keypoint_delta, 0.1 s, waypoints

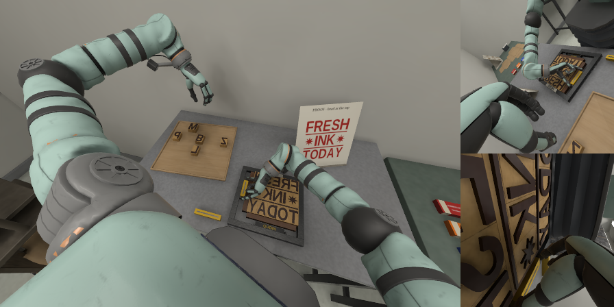R 51 564 267, -68 71 20, -28 0 -96, 54, tips 13 -6 105, 13 83 105, 5 38 53. L -110 307 480, 0 100 0, -89 0 45, 28, tips 13 -19 105, 18 -59 105, 4 -60 105. Base. Head 35 50. Camera 1473, -2 79 62, 100 2 0

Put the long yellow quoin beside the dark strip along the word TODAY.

R527475492500498503499498494t500500500i500501500m500499508 L502530460501500509499500489t500500500i500499500m500500500 B500500500 E496497
